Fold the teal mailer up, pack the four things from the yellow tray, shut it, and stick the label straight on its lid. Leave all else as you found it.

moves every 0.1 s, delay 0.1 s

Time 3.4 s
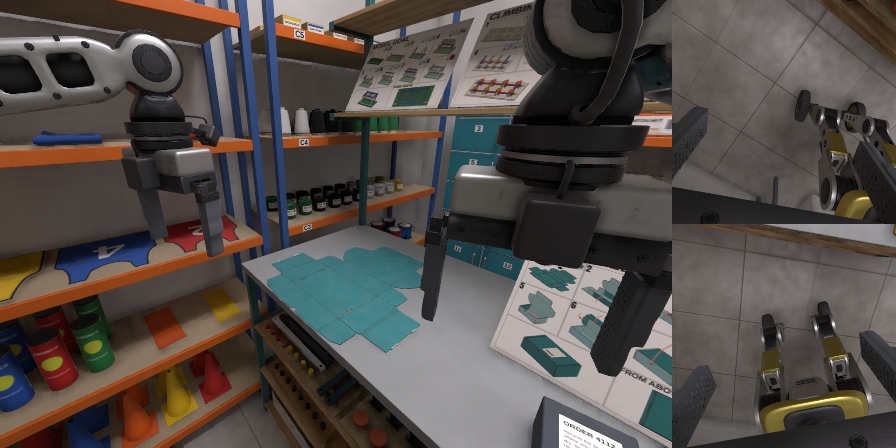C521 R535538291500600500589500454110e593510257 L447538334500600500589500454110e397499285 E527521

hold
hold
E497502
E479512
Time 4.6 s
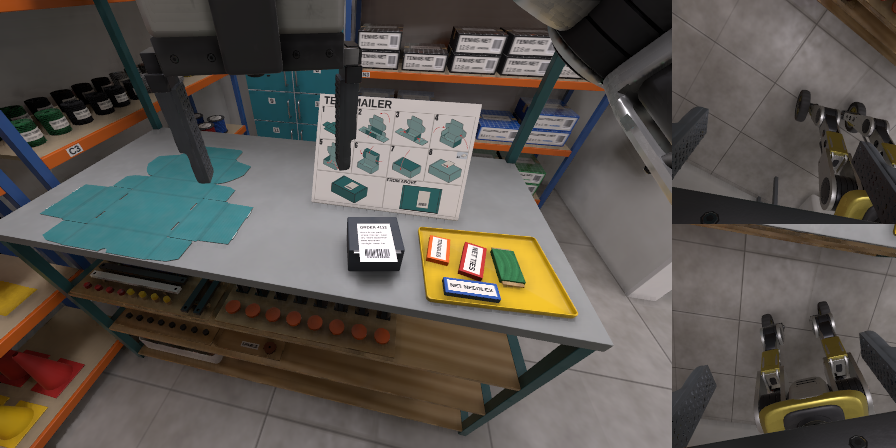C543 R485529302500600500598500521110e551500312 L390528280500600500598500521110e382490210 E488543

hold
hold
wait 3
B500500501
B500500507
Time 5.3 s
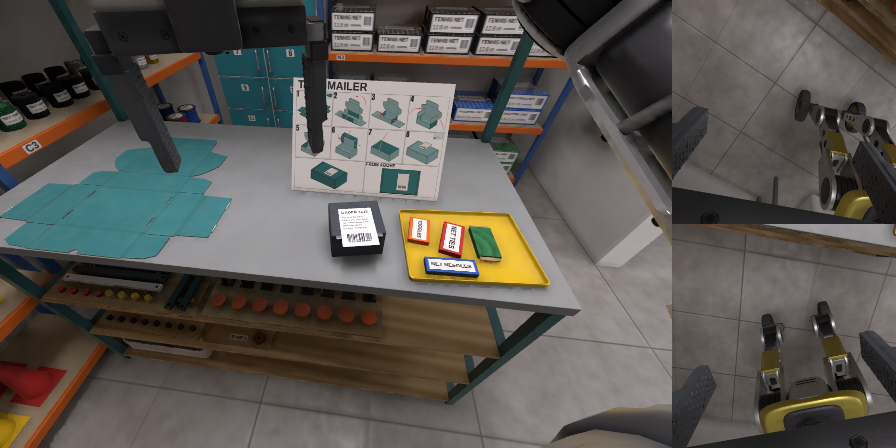C545 R481528302500600500597500526110e547499314 L387528275500600500597500525110e383489205 E485545

B500500517
B500500528
R499500499 L499500499 B500500539
B500500548
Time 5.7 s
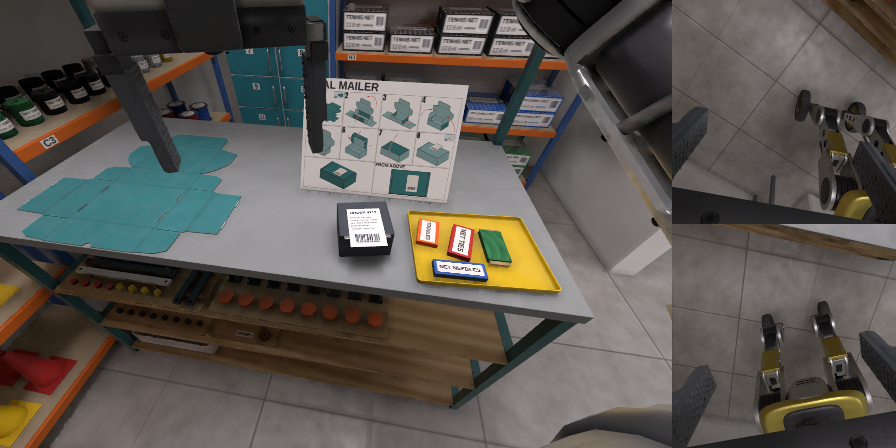C545 R481528302500600500597500526110e547499314 L387528275500600500597500525110e383489205 E485545

R499500500 B500500556
R499500500 B500500564
L500500499 B500500570
B500500574
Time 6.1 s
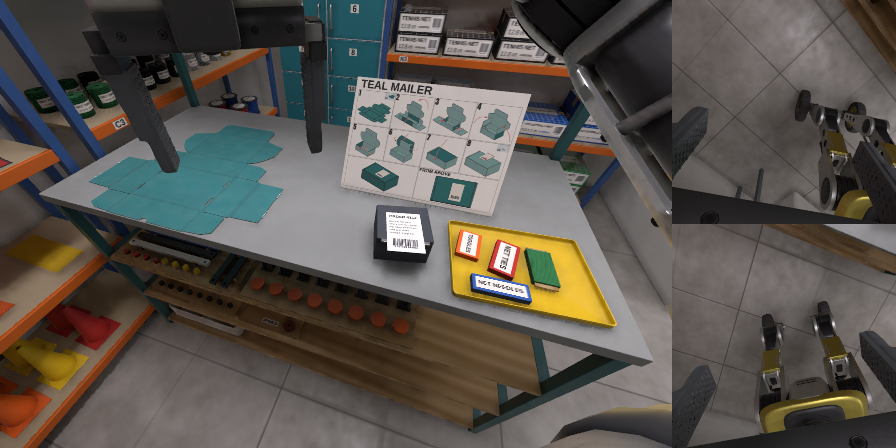C545 R481528302500600500597500526110e547499314 L387528275500600500597500525110e383489205 E485545

B500500577
B500500579
B500500578
B500500577
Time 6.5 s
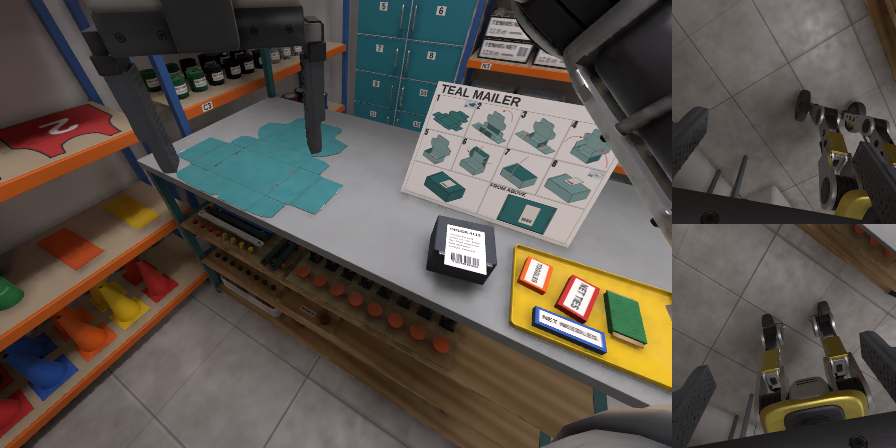C545 R481528302500600500597500526110e547499314 L387528275500600500597500525110e383489204 E485545

B500500574
B500500569
B500500563
B500500556
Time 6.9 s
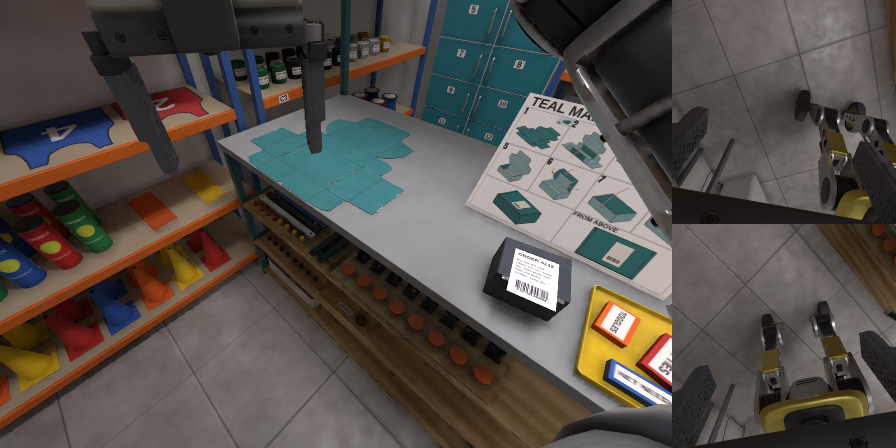C545 R481528302500600500597500526110e547499314 L387528275500600500597500525110e383489205 E485545

B500500548
B500500538
L500500501 B500500528
R501500500 B500500518
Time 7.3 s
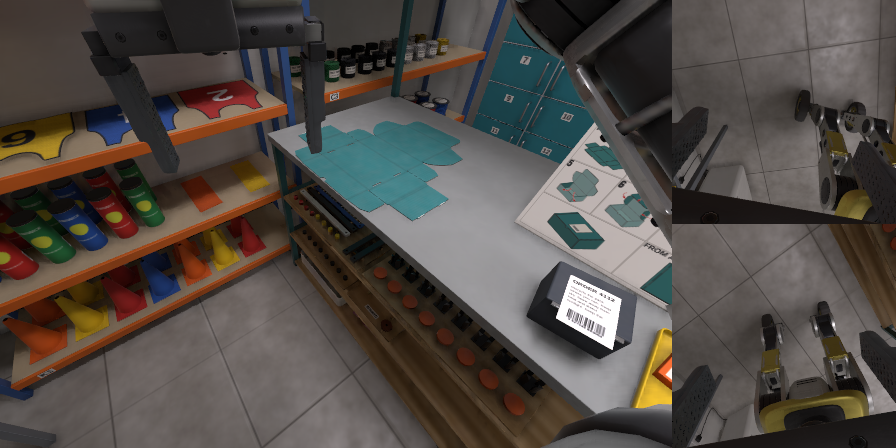C545 R481528302500600500597500525110e547499314 L387528275500600500597500525110e383489205 E485545

L501499502
R501500501 B505500501
R501500501 B514500499
B524500500
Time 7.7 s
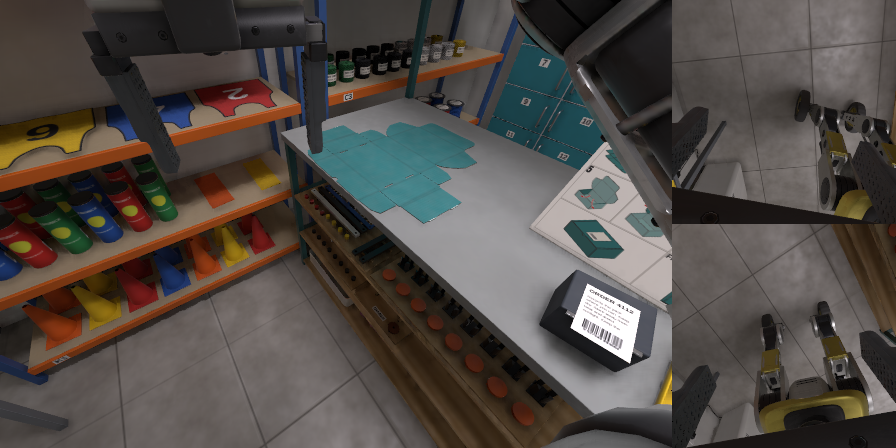C545 R481528302500600500597500526110e547499315 L387527275500600500597500525110e383489205 E485545

L499502502 B534500500
B543500500
B550500500
B556500500
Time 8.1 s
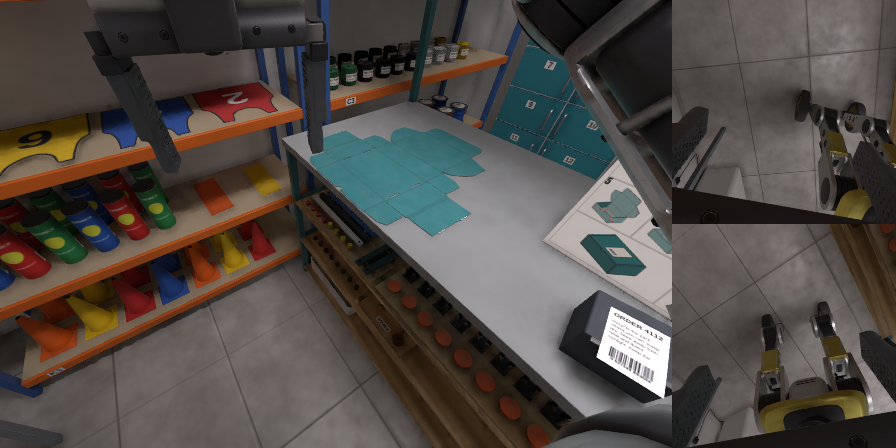C545 R481528302500600500597500526110e547499315 L387528275500600500597500525110e383489205 E485545

B561500500
B565500500
B567500500
B567500500
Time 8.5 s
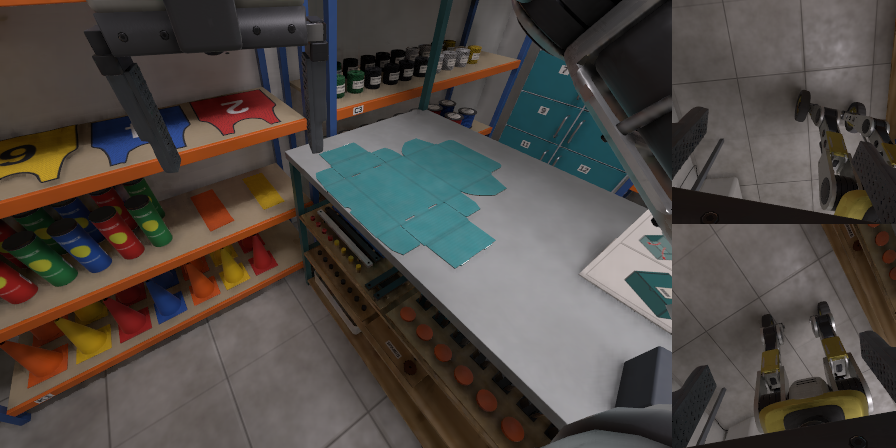C545 R481528302500600500597500526110e547499314 L388528275500600500597500525110e383489205 E485545

B567500500
B565500500
B561500500
B556500500
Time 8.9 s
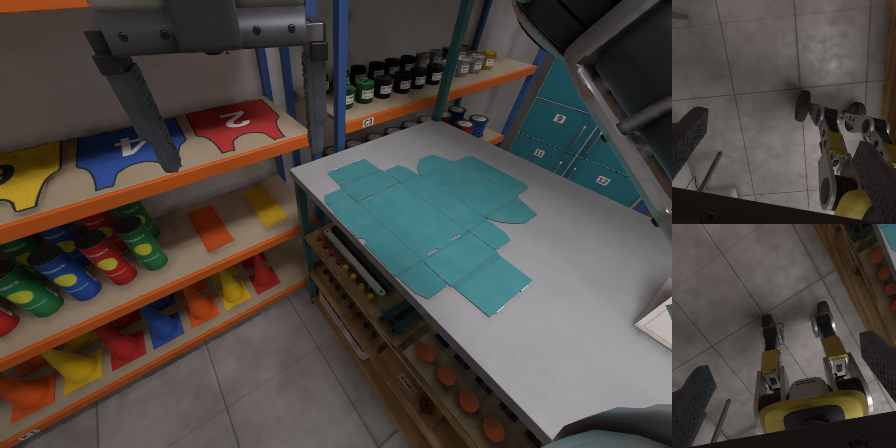C545 R481528302500600500597500526110e547499314 L388528275500600500597500525110e383489205 E485545

B550500500
B542500500
B533500500
B524500500
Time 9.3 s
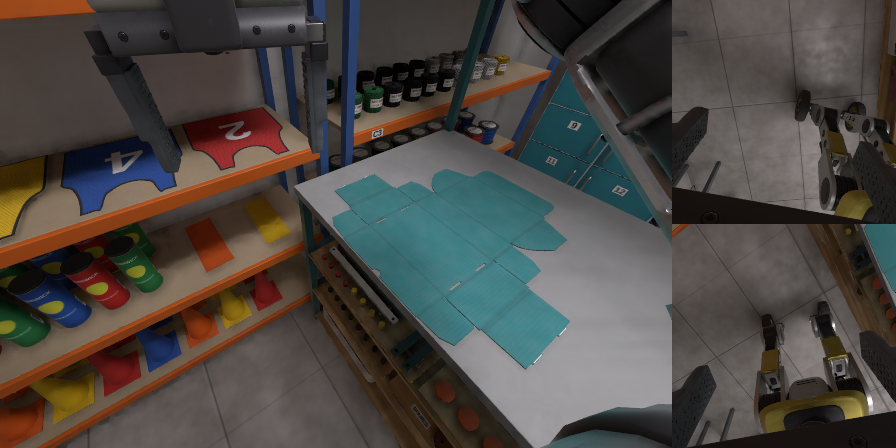C545 R481528302500600500597500525110e547499314 L388528275500600500597500525110e383489205 E485545

B515500500
B506500499
B501500494
B499500486
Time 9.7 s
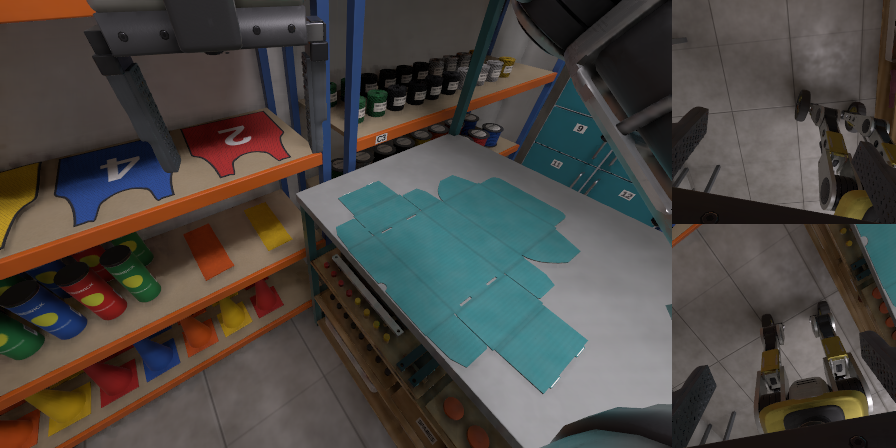C545 R481528302500600500597500525110e547499314 L388528275500600500597500525110e383489205 E485545

B500500476
B500500467
L500500501 B501500458
R501500500 B501500450
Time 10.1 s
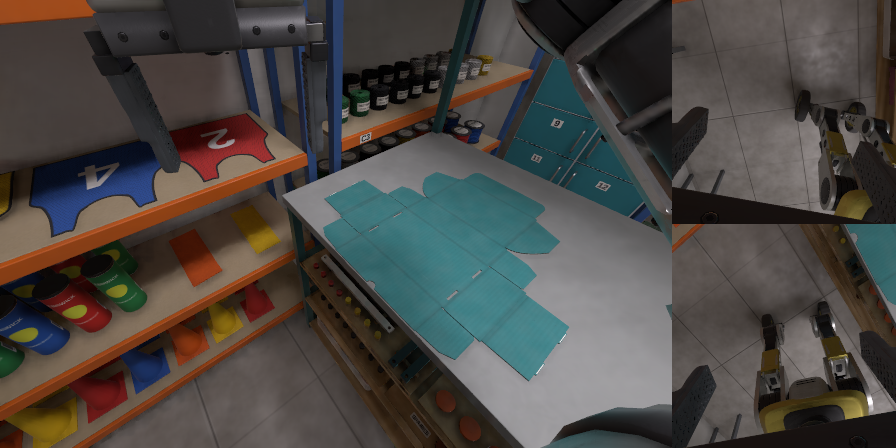C545 R481528302500600500597500526110e547499314 L388528275500600500597500525110e383489205 E485545

L501500501 B500500442
B500500436
B500500430
B500500426
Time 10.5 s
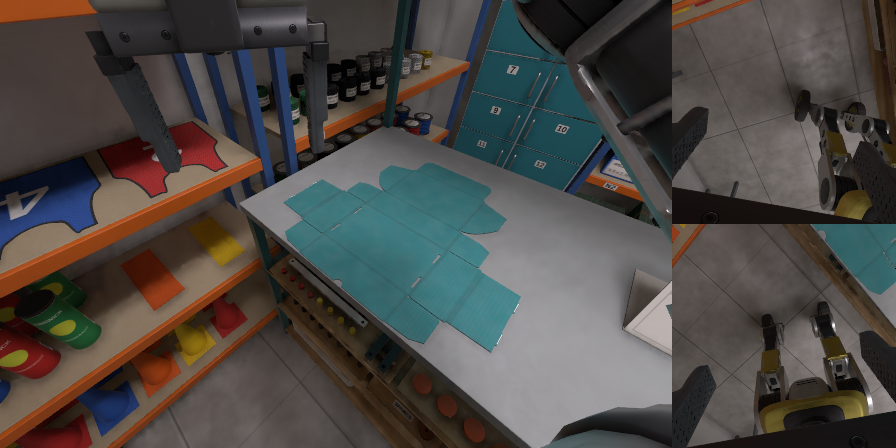C545 R482528302500600500597500525110e548499314 L388528275500600500597500525110e383489205 E485545

L500500501 B500500423
R501500500 B500500421
B500500420
B500500420
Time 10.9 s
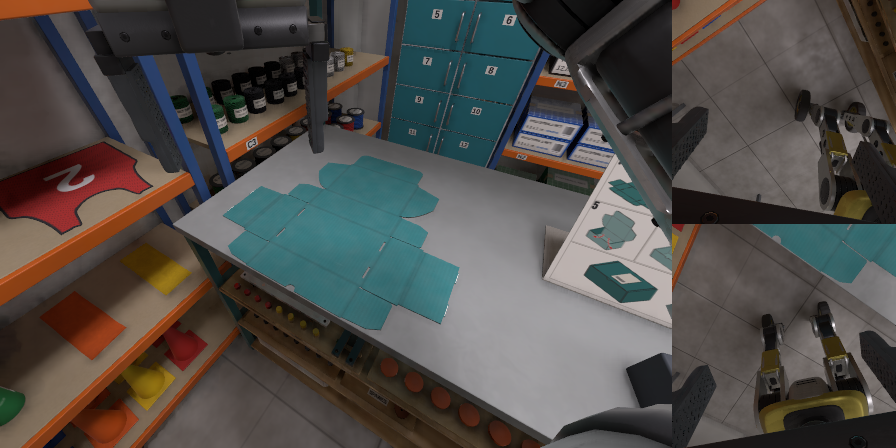C545 R482528302500600500597500525110e548499314 L388528276500600500597500525110e383488205 E485545

B500500421
B500500424
B500500427
B500500432
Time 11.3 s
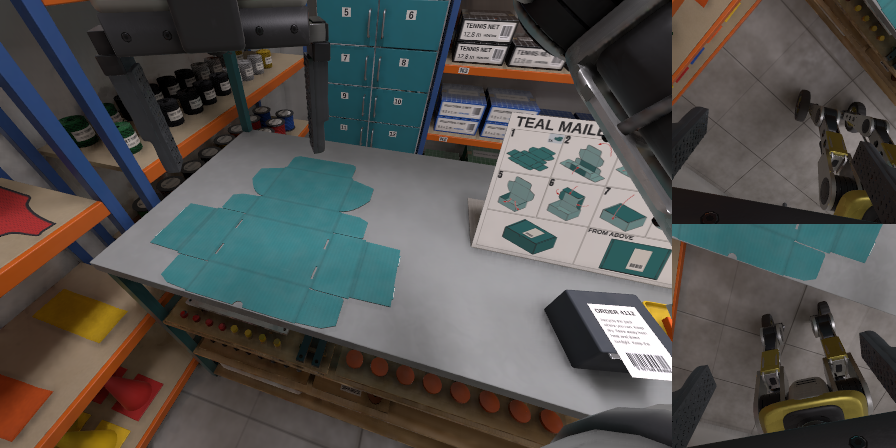C545 R482528302500600500597500526110e548500314 L388528276500600500597500525110e383488205 E485545

B500500438
L500500499 B500500445
B500500452
B500500461
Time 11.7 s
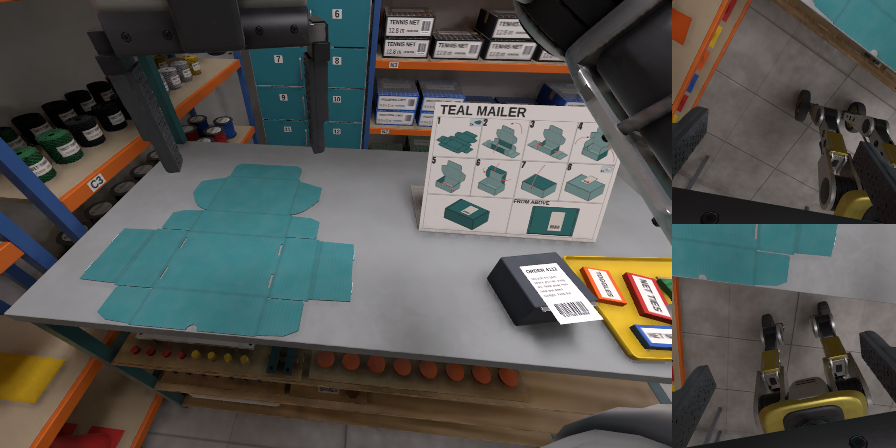C545 R482528302500600500597500526110e548500314 L388528275500600500597500525110e383489205 E485545

R499500500 B500500470
L499500499 B500500479
R499500499 B500500488
L499500499
